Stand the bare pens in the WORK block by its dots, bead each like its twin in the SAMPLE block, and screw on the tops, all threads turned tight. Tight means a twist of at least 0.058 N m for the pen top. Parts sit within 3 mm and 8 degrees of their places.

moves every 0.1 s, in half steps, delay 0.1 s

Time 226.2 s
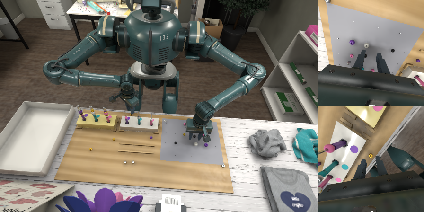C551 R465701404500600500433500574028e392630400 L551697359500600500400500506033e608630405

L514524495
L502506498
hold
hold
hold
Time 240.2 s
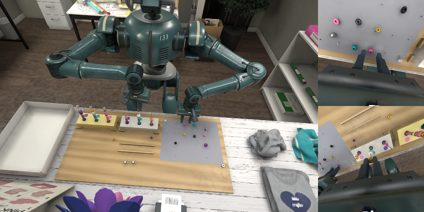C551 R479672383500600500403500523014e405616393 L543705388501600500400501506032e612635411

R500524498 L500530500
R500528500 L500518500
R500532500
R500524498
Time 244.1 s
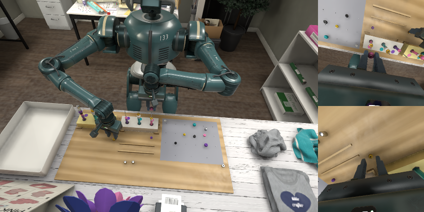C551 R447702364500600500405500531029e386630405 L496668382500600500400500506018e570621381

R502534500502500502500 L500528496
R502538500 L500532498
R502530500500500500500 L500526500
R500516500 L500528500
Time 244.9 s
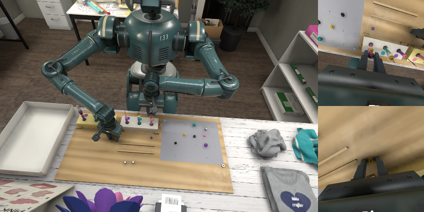C551 R447709364500600500405499532029e388634404 L496680381500600500400500506018e571627381

L500510500
L500502500
hold
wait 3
R500500500500500500482 L500500500500500500510
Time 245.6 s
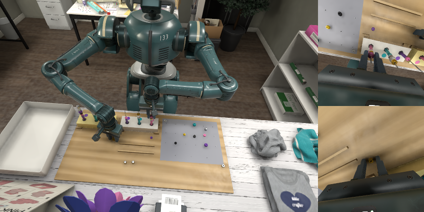C551 R447709364500600500405500532029e388634404 L496684381500600500400500506018e571629382

hold
hold
hold
L500486500
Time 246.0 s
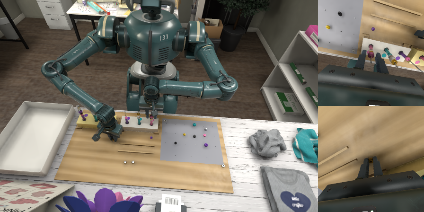C551 R447709364500600500405500532014e388634404 L496684381500600500400500506028e571629382

R500500500500500500496 L500460500e502474498
R502486502 L504428498500502500500e504458498
R504462502 L510404497500506500500e504446498
R518434507500498500500 L522400495500508500500
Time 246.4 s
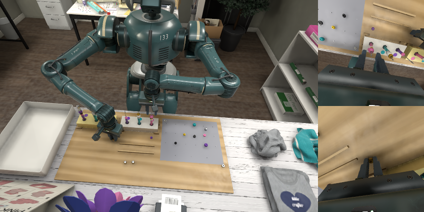C551 R447707364500600500405500532014e388633404 L496673381500600500400500507028e571624381

R541414515 L540416492500508500500
R564404524500496500500 L561446488502508500500
R576406529500496500500 L581482483502508500500
R582414533500496500500 L593518480500508498500
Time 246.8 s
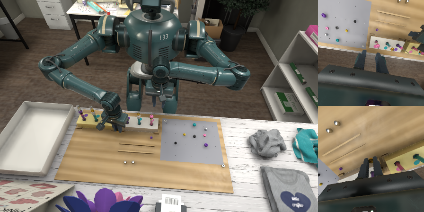C551 R457689368500600500404500529014e389626402 L506658379500600500401500513028e578616384

R586420533502496500500 L601546480500510498500
R592424534502496500500e568460462 L601566480500510500500
R596430536500496500500e572456465 L595576480500510500500
R595444538500496500500 L589582482500510500500
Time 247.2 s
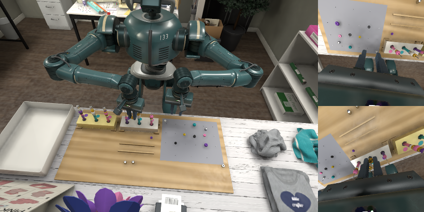C551 R476672375500600500404500527014e401619394 L527668375500600500402500520028e597621394

R590462536502496500500 L583588483500510500500e558530558
R576484529500496498500 L579592483500510500500e545522553
R549514519 L575596483500510500500e539522550
R525526510500498498500 L563590486498510500500
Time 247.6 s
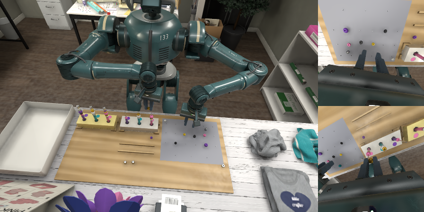C551 R494667382500600500403500524014e419613388 L547690371500600501404500528028e611629408

R510518503 L544576491498508500500
L524552497
L510526497
L502506498
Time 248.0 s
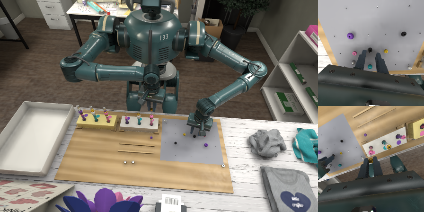C551 R495669383500600500403500523014e420614387 L554702370500600501405500531028e614633412

hold
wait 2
L500500500500502500500
hold
hold
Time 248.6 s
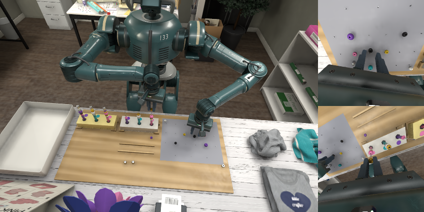C551 R495669383500600500403500523014e420614387 L553702369500600500405500532028e614633412

R500514498 L500518502500498500500
R498528498 L502534502
R498532498 L502540502
R500526500 L502532500
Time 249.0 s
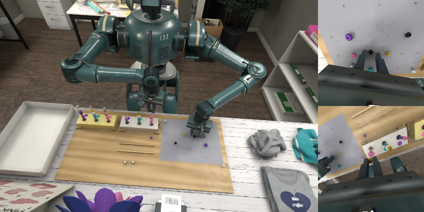C551 R495673382500600500403500523014e420616387 L554706370500600501405500531028e613634412

R500528500 L500518502
R500532500 L500506500
R500524500
R502510498
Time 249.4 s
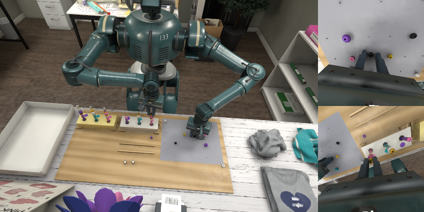C551 R495679382500600500403500523014e420620387 L554710370500600500405500531028e613636412

hold
hold
R498500500
hold
hold
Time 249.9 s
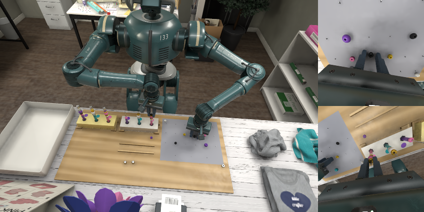C551 R495679382500600500403500523014e420620387 L554710370500600500405500531028e613636412

hold
R500500500500500500519 L500500500500500500483
hold
hold
hold
